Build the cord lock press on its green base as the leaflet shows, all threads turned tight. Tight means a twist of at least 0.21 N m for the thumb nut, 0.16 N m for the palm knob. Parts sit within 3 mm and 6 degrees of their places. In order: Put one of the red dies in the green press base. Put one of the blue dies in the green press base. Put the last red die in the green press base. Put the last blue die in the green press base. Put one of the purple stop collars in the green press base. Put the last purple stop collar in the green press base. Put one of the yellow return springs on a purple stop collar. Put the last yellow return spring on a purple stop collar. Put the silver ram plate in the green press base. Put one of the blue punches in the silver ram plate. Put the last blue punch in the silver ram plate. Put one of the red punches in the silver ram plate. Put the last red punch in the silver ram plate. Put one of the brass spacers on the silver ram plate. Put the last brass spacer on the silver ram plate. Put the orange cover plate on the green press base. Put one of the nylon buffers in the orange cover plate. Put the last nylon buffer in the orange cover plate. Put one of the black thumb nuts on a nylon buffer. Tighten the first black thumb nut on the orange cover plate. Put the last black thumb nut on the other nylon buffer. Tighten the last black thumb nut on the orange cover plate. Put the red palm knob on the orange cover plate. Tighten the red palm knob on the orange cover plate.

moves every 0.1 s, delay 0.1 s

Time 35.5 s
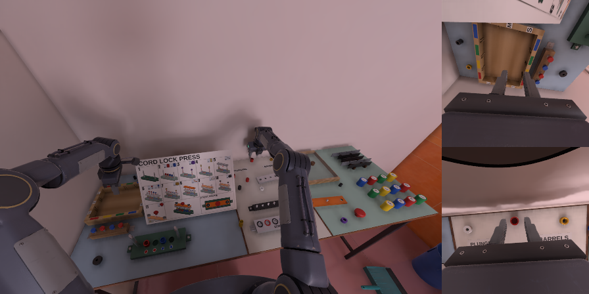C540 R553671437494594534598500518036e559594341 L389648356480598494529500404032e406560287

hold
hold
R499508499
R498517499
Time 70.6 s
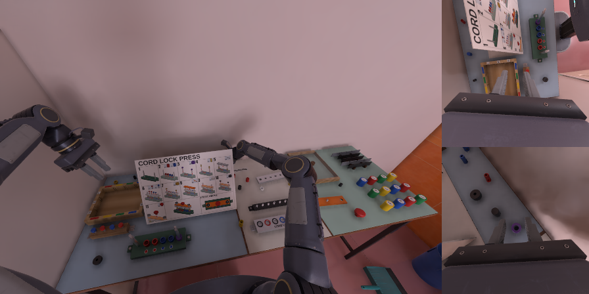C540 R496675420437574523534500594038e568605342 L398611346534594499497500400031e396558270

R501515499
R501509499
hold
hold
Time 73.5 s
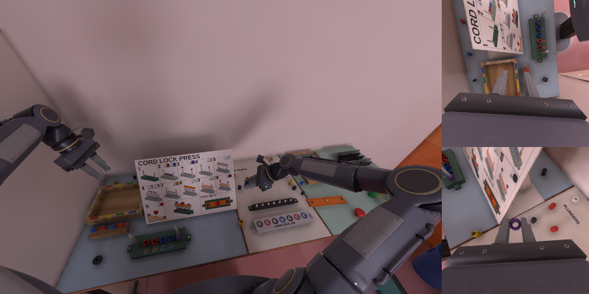C540 R529654365435574516523500597022e606572300 L398611347534594499497500400031e396558271

R454492461500497500500
R455492463500497500500
R454492462499497501500
R454492463499497501500
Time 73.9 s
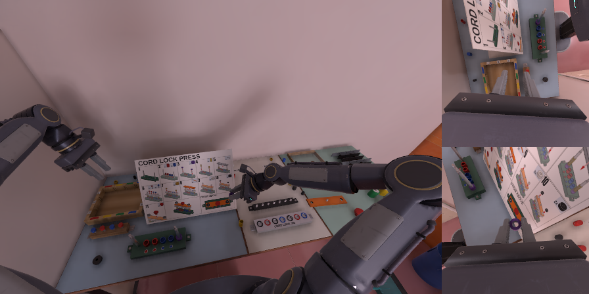C540 R510651349435575513519499598022e599564300 L398611347534594499497500400031e396558271

R454493463500497500500
R455493463501497500500
R455492462500497500500
R455492462500497500500
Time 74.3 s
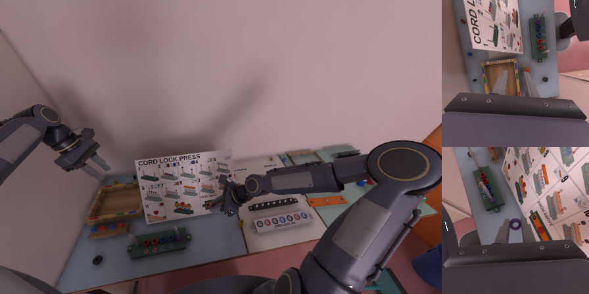C540 R491648334434574510515500599022e587557303 L398611347534594499497500400031e396558271

R454492462500497500500
R452493463500497500500
R451493465500497500500
R448495469
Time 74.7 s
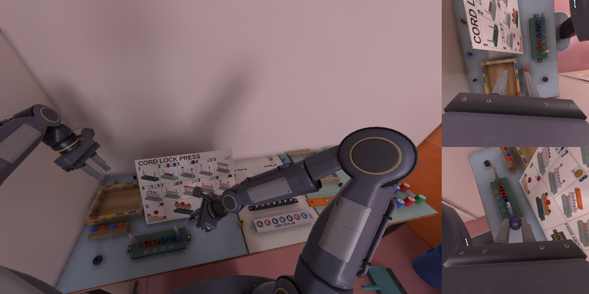C540 R471646320434575508512500599022e569549304 L398611347534594499497500400031e396558271

R447497475500498501500
R443500482500498501500
R443502489501498500500
R442504495
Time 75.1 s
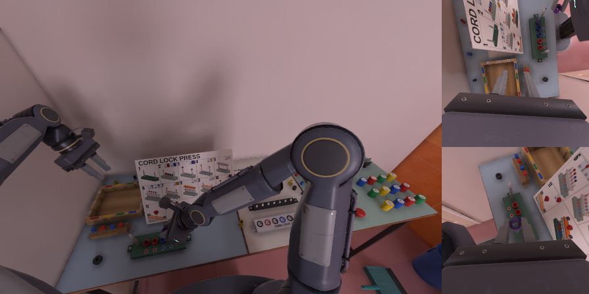C540 R449645311433574506509501600022e545545302 L398611347534594499497500400031e396558271

R444505500
R450505503
R457504503
R469502502
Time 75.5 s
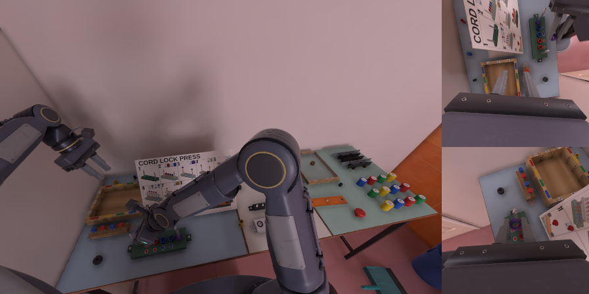C540 R427648312434575506508500600022e523548301 L398611347534594499497500400031e396558271

R479501500
R491500500
hold
hold
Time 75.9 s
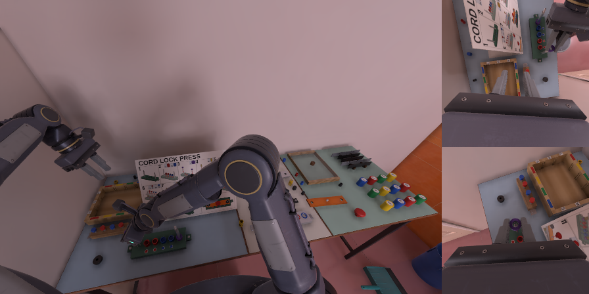C540 R419648312434575506508500600022e515551300 L398611347534594499497500400031e396558271

hold
R501506498
R501512498
R501517499
R501516500
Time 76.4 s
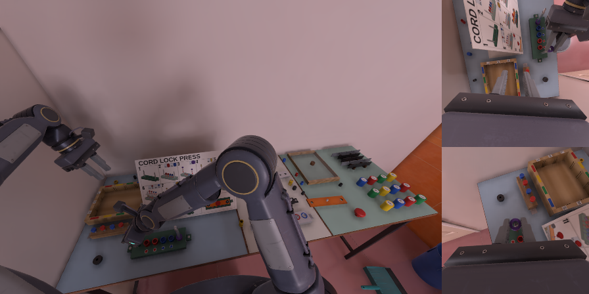C540 R419651312434575506508500600022e513553301 L398611347534594499497500400031e396558271

R502516499
R502512499
R502507499
hold
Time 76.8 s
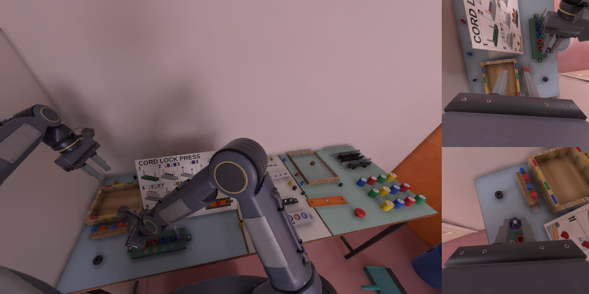C540 R419657312433574506508500600022e511556304 L398611347534594499497500400031e396558271

hold
R502493499
R502483499
R502475499
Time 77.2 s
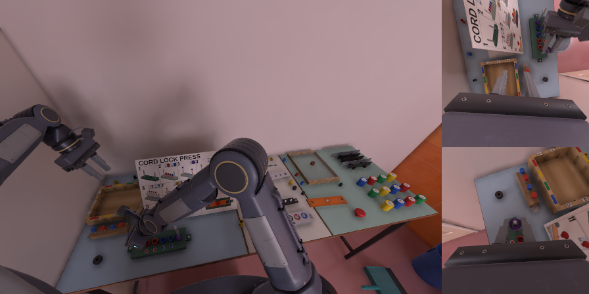C540 R419655312433574506508500600022e511555303 L398611347534594499497500400031e396558271

R502477499
R501487499
hold
R501499499
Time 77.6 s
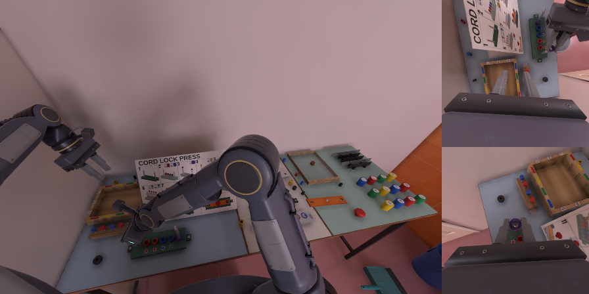C540 R419648312434575506508500600022e515551300 L398611347534594499497500400031e396558271

hold
R501500499
R499505500500500499500
R498509500500500497500
R499507499
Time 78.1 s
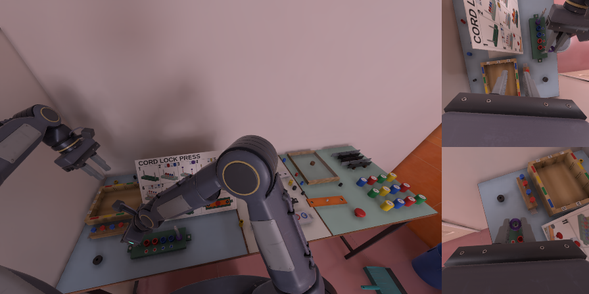C540 R418650312434575506508500600022e514552300 L398611347534594499497500400031e396558271

R500502499
hold
hold
R501500499
R501502499
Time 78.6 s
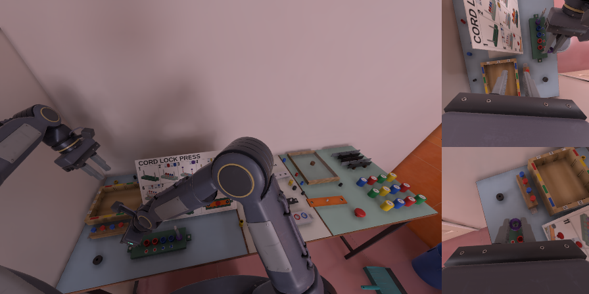C540 R418651312436576506508500600022e512552300 L398611347534594499497500400031e396558271

R502503499
R502503499
R501503499
R501503500
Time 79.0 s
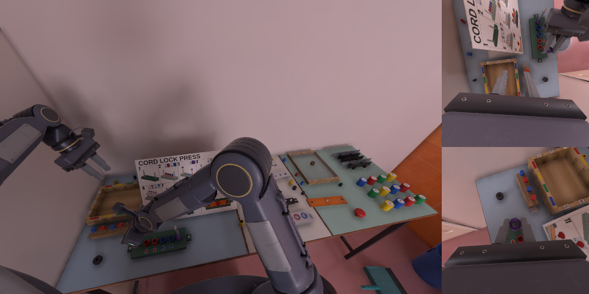C540 R418653312436576506508500600022e512553300 L398611347534594499497500400031e396558271

R501503500
R501503499
R501503499
R501503499
